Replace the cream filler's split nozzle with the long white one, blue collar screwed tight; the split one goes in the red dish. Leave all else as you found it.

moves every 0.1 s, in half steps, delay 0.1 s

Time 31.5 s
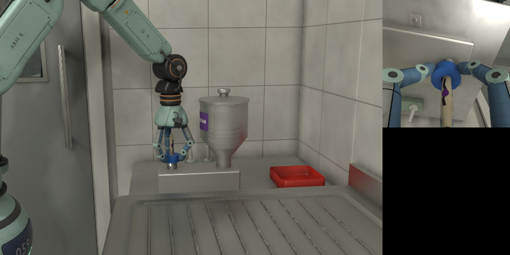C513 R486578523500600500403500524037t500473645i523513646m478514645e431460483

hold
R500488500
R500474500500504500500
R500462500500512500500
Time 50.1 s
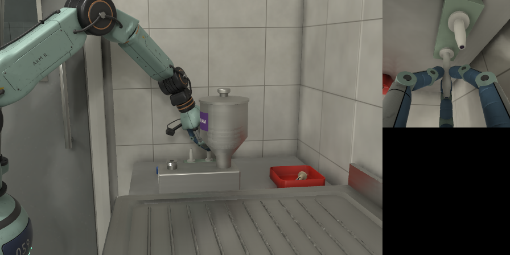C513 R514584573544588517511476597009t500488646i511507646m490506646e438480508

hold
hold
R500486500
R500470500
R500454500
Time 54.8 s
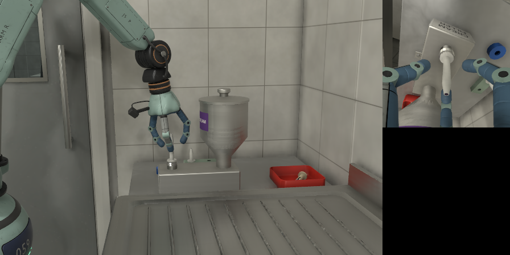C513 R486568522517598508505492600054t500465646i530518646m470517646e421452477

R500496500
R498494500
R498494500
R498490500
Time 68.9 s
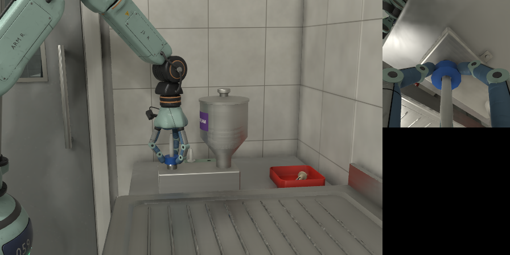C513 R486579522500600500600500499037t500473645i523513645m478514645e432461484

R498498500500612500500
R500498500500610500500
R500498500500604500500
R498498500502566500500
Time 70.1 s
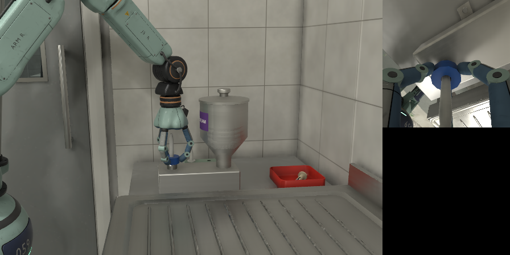C513 R486579522500600500560501420038t500472646i523514645m477514646e432461484

R498500500500442500500t500497500i503501500m498502500
R500500500500408500500
R500500500500392500500i501500500
R500500500500390500500m498501500
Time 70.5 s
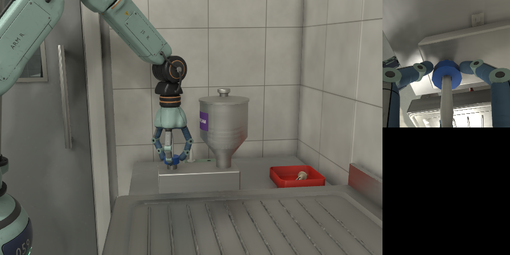C513 R486579522500600500591501459045t500469646i526515646m475515646e432461484

R500500500500390500500t500498500i502501500m497501500
R500500500500388500500i502501501
R500500500500388500500t500497501i502501501m498501501
R500500500500388500500
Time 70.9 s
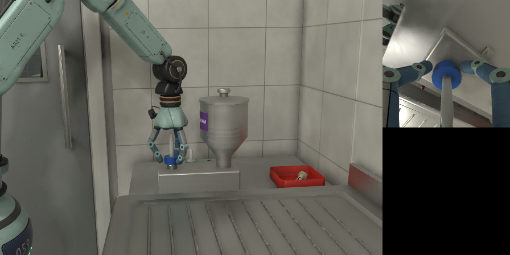C513 R486579522499600500587500549049t500467646i528516646m472516646e432461484

R500500500500390500500m499501501
R500500500500390500500
R500500500500390500500
R500500500500390500500
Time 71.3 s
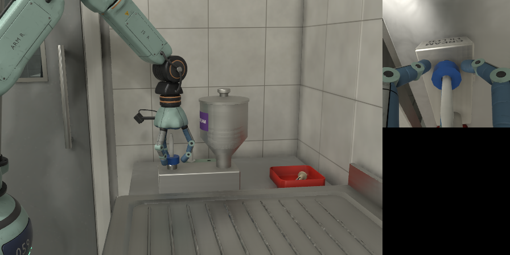C513 R486579522499600500522500597051t500466647i529516646m471517647e432461484

R500500500498390500500
R500500500498388498500
R500500500500388500500
R500500500500390500500
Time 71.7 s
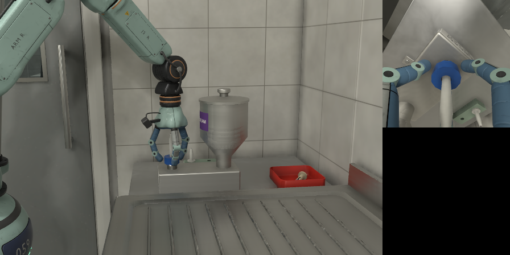C513 R486579522500600499443500582051t500466647i529516647m471517647e431461484

R502500500500390500500
R500500500500388500500t500506500i496498500m505497500
R500500500500388500500t500511500
R500500500500398500500t500505500i496498500m505497500
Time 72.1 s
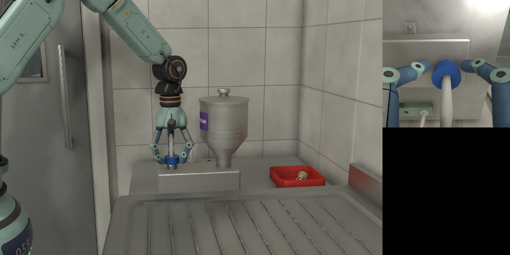C513 R486579522500600500403500524047t500469647i527516647m473516647e431461484

R500500500500438500500t500502500i496498500m505497500
R498500500500490500500t500500499i496498500m501499499
R500500500500548500500t500502499i500499500m502499499
R500500500500590500500t500509497i492495497m510494496
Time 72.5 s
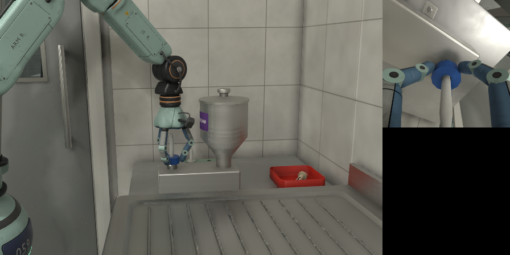C513 R486579522500600500400500502041t500471647i525514647m476515647e431461484

R500500500500608500500t500515495i484492493m517490493
R500500500500612500500t500516494i482491491m518488491
R500500500500612500500t500517493i480490490m519487490
R500500500500612500500t500519492i478489489m521486489
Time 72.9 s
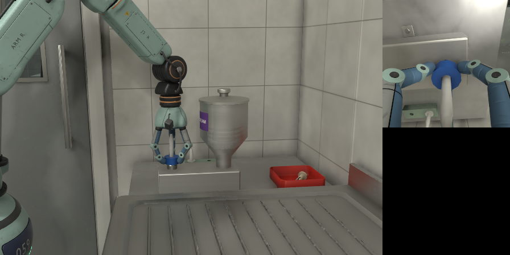C513 R486579522500600500426500567038t500473646i524513646m477514646e432461484

R500500500500612500500i477488489m522485488
R500500500500612500500
R500500500500612500500
R500500500500612500500
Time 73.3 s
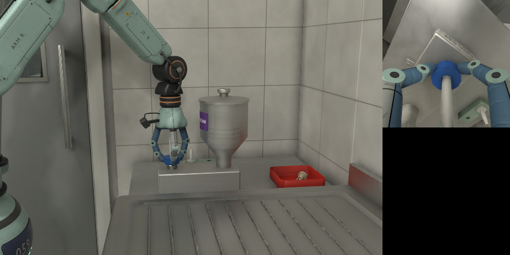C513 R486579522500600499500501600037t500474646i523513646m477514646e432461484

R500500500502612500500
R500500500502612500500
R500500500500612500500
R500500500500612500500
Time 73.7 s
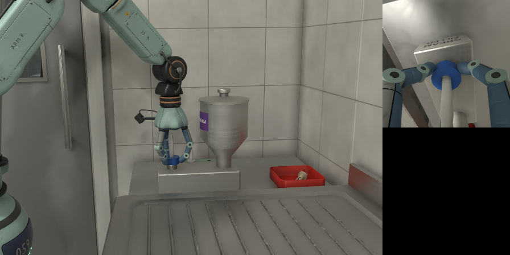C513 R486579522500600500581500559037t500474646i523513646m477514646e432461484

R500500500500612500500
R500500498502612500500
R500500498502612500500
R500500500500612500500
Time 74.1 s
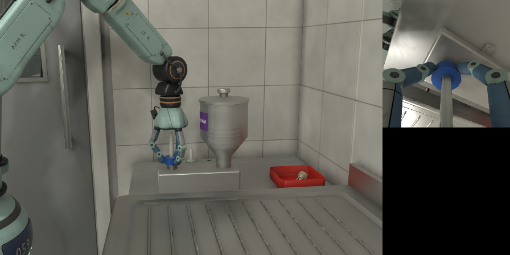C513 R486579522500600500599500489037t500474646i523513646m477514646e432461484

R500500500500610500500
R500500500500604500500
R500500500500566500500
R500500500500526500500
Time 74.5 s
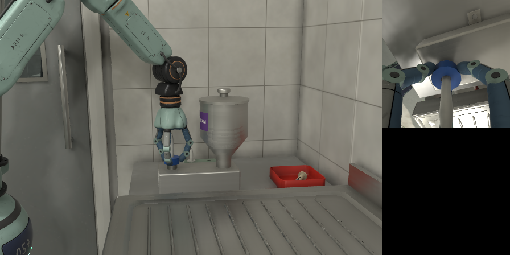C513 R486579523500600500565500424037t500474646i523513646m477514646e432461484

Rt500516493i481490490m519487490
Rt500513495i484492493m515488493
Rt500510496i488494495m512491495
Rt500504499i496498499m504497499
Rt500499500i501500500m500501500
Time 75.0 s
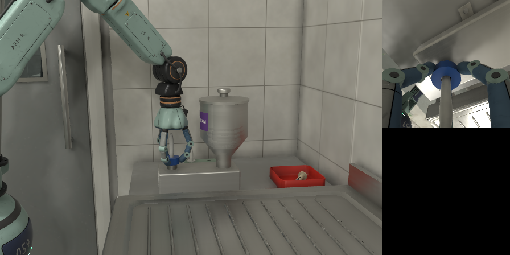C513 R486579523500600500561500420039t500473647i524514646m476514647e432461484

R500500500500492500500t500497500i503501500m498502500
R500500498500478500500t500495500i504502500m496502500
R500500500500444500500t500494500i505503500m495503500
R500500500500408500500t500496500
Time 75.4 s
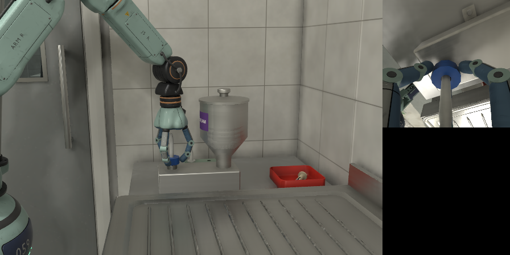C513 R486579522500600500576500435047t500468647i527515647m473516647e432461484

R500500500500392500500
R500500500500390500500m499500500
R500500500500390500500
R500500500500390500500
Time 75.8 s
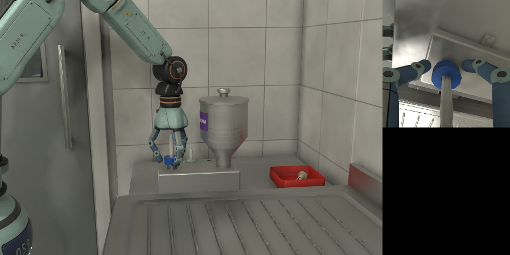C513 R486579522500600500599500511052t500466647i530517647m470517647e432461484

R500500500500390500500
R500500500500388500500
R500500500500388500500
R500500500500388500500
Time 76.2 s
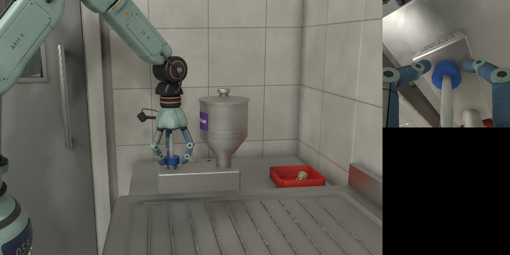C513 R486579522499600500551500586052t500466647i530517647m470517647e432461484

R500500500500390500500
R500500500500390500500
R500500500498390500500
R500500502498388498500
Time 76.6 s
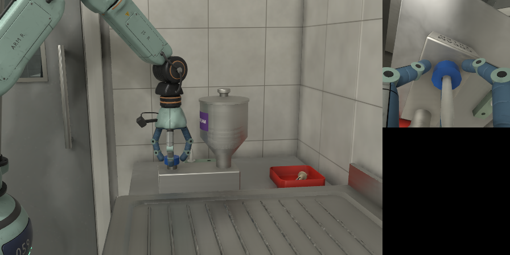C513 R486579522500600499471501596052t500466647i530517647m470517647e432461484

R500500502500390500500
R500500500500390500500
R500500498500388500500
R500500500500388500500t500506500i495497500m505497500
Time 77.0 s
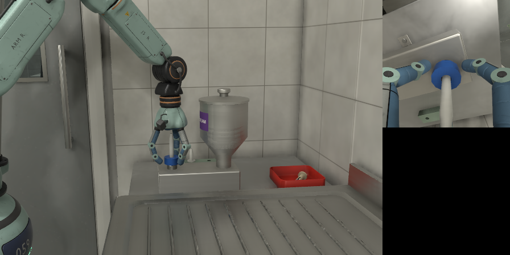C513 R486579522500600500415500552052t500466647i530517647m470517647e432461484

R500500500500390500500t500510500i491495500
R500500500500398500500t500505500i491495500m505497500
R500500500500440500500t500502500i495497500m505497500
R500500500500492500500t500502499i499498499m502499499
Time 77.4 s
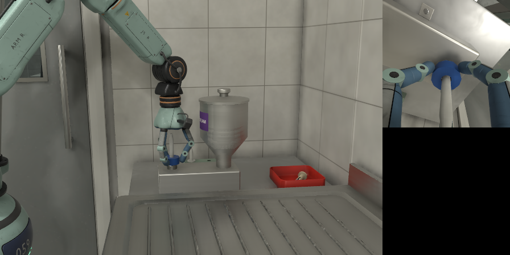C513 R486579522500600500401500487041t500471647i524515647m474514647e432461484

R500500500500548500500t500510497i491493496m510495496
R500500500500590500500t500516494i482489491m518490491
R500500500500608500500t500516494i481490491
R500500500500612500500t500517493i479490490m519487491
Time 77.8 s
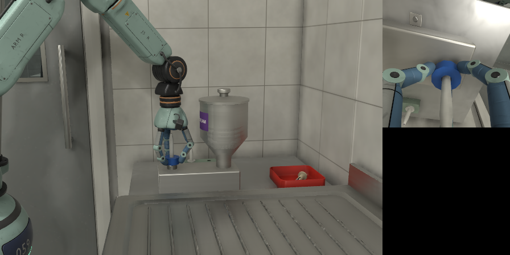C513 R486579522500600500409500541037t500474646i524512646m477514646e432461484

R500500500500612500500t500518492i477489488m520486489
R500500500500612500500t500519492i476488488m521485489
R500500502500612500500
R500498502500614500500
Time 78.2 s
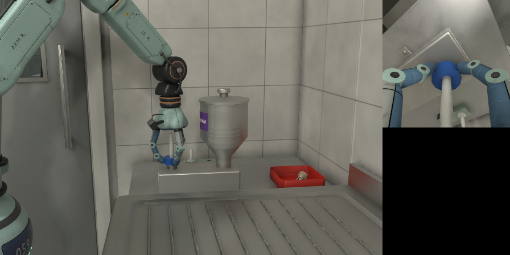C513 R486579522500600499469501595037t500474646i523513646m477514646e432461484

R500498500500612500500
R502500500500612500500
R502500500502612500500
R500498500502612500500
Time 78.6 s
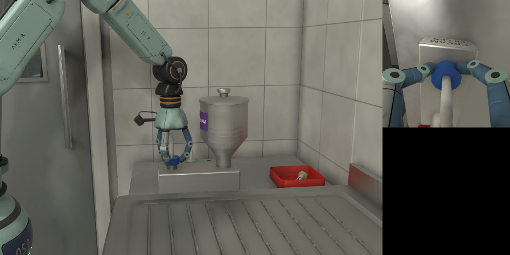C513 R486579522499600500550501586037t500474646i523513646m477514646e432461484

R500500500500612500500
R502500500500610500500i476489488
R502498500500610500500
R500500500500612500500
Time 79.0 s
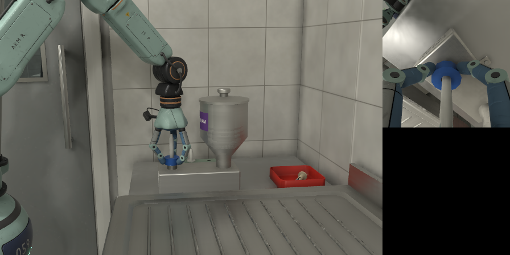C513 R486580523499600500598501521037t500474646i523513646m477514646e432461484

R500500500500612500500
R500498500500614500500
R500500498500612500500
R500500498500604498500
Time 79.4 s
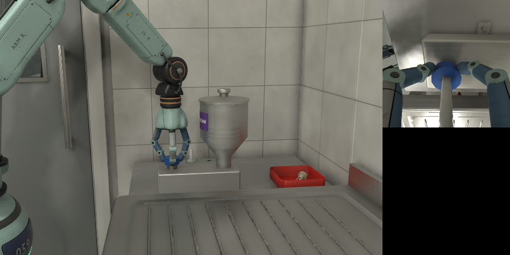C513 R486580523500600500575501434037t500474646i523513646m477514646e432461484

R500498498500566498500
R500498500500524500500
hold
Rt500516494i479491490m518486491
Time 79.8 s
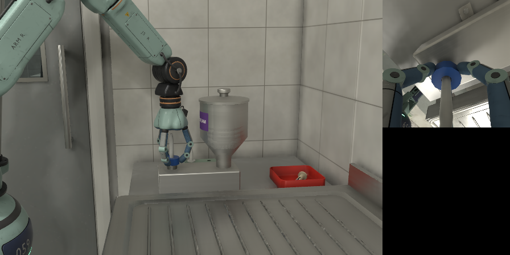C513 R486580523500600500560500420037t500474646i523513646m477514646e432461484

Rt500517493i477490489m520485490
Rt500518492i476489488m521484489
R500498498m521485488
hold
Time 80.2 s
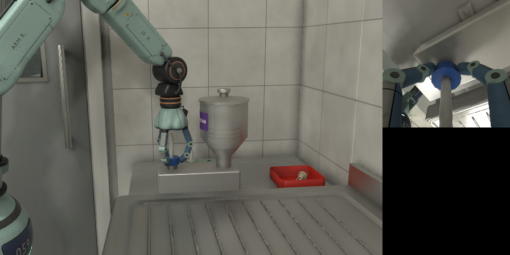C513 R486580523500600500561500421037t500474646i522513646m476513646e432461484

hold
Rt500510496i488494495m511492495
Rt500500501i499500500m500500501
R498498498500494500500t500498500i502501500m498501500
R498498498500478500500t500496500i503502500m497502500
R500500500500442500500t500494499i505503499m495503499
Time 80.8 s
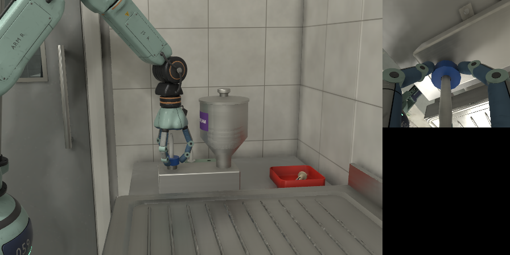C513 R486579522500600500566500425042t500471647i525515647m474514647e432461484

R500500500500408500500t500494500i506503500m496503500
R500500500500392500500t500496500i504502500
R500500500500390500500t500499500
R500500500500390500500
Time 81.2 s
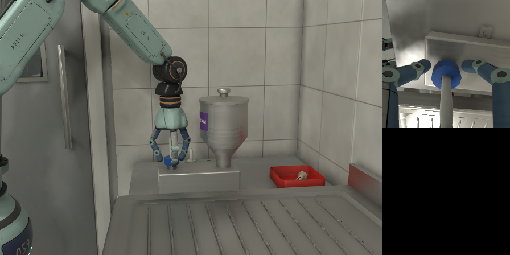C513 R486579522500600500600500490053t500465647i529517646m471517647e432461484

R500500500500390500500
R500500500500388500500
R500500500500390500500
R500500500500390500500
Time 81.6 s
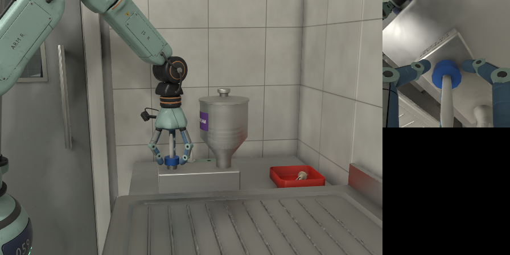C513 R486579522499600500574500567052t500466647i529517646m471517647e432461484

R500500502498390500500
R500500502498388500500
R500500500500388500500
R500500498500390500500
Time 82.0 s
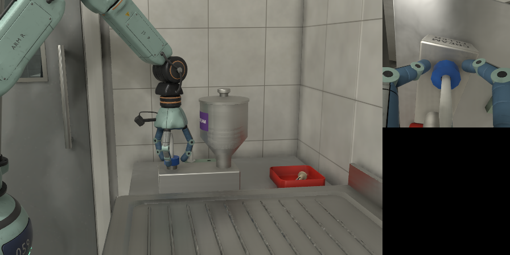C513 R486579523499600499501501600052t500466647i530517646m471517647e432461484

R500500500500390500500
R500500500500390500500
R500500500500390500500
R500500500500390500500
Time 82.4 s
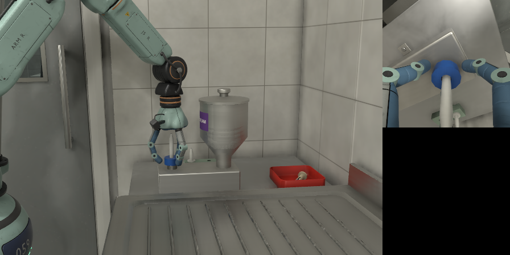C513 R486579522500600500420500560052t500466647i530517646m471517647e432461484

R500500500500390500500t500506500i495497500m505497500
R500500500500390498500t500503499i497498499m503498499
R500500500500398498500t500512496i485491494m516491494
R500500500500440500500t500505500i496498500m504498500
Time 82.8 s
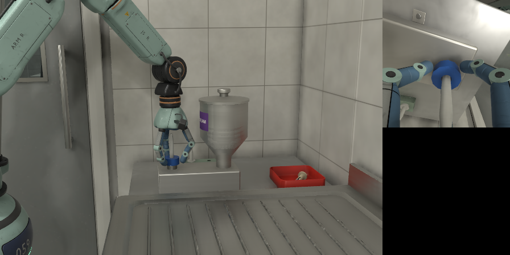C513 R486579522501600500401501489039t500472645i524514645m476513645e432461484

R502500500500490500500t500502501i503501501m498502501
R502498500500544500500t500506499i490494497m511495497
R500500500500582500500t500517492i475485487m525486487
R500502500500596500500t500526486i465480477m535479476
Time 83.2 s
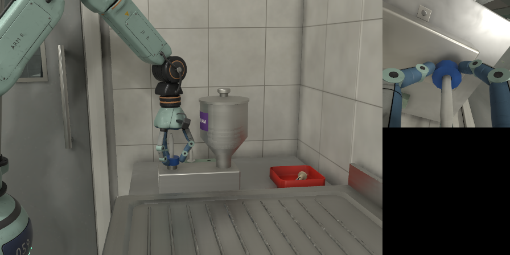C513 R486579523501600500404501527037t500474646i523513646m478514646e432461484

R500500500500600500500i466482478m532480478
R500498500500600500500
R500498500500600500500
R500498500500600500500
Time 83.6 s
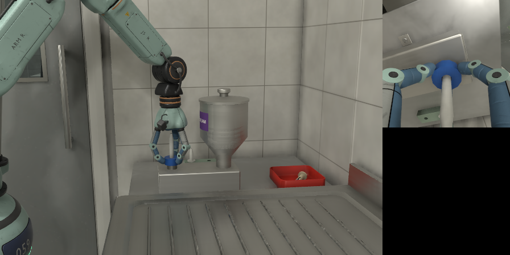C513 R486580523500600499440501580036t500474645i523513645m478514645e432461484

R500498500502602500500
R500498500502600500500
R500498500500598500500
R500498502500600502500
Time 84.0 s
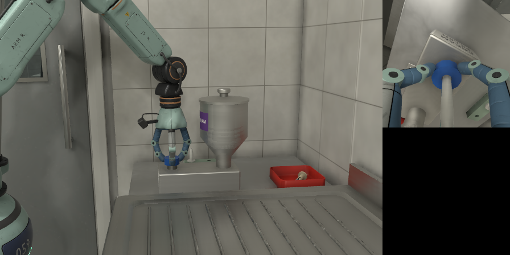C513 R486580522500600499519501598036t500474645i523513645m478513645e432461484

R500498502500602500500
R500498500500600500500
R500498500502600500500
R500498500502600500500
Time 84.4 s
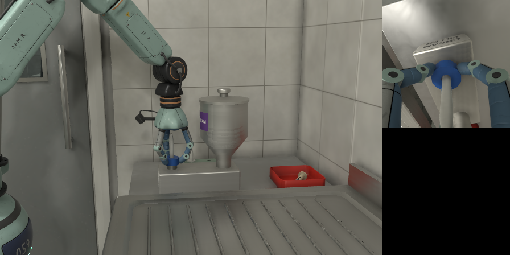C513 R486580522500600500581500558036t500474645i523513645m478513645e432461484

R500498500500600500500
R500498500500600500500
R500498500502596500500
R500498500502582500500i467484478m531480478
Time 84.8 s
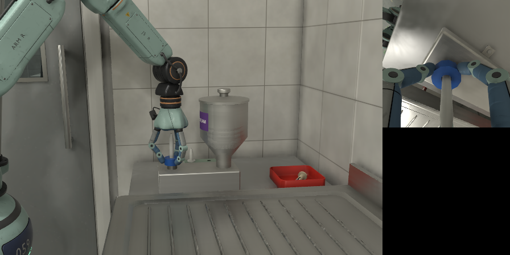C513 R486580522499600500600501498036t500474645i523512645m479514645e432461484

R502498502500566500500
R502498502500558500500i465486478m529478479
R502498502500554498500
R502498502500534498500i463489478m526475479
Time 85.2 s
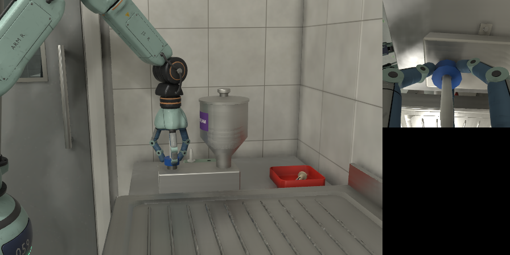C513 R486580522500600500589500455037t500474645i526509645m481517645e432461484

R502498502500514500500
Ri462493478m525471478
hold
R500498500500504500500i463495479m525469478
R500498500500522500500
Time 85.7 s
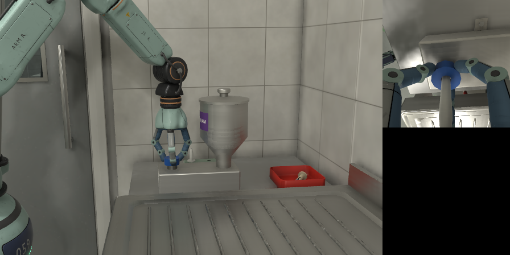C513 R486580523499600500587501450036t500474645i524508645m480518645e432461484

R500498498500542498500
R500498500500550498500i462497479m524467478
R500498500502550500500
R500496500502534500500i461500479m522464477
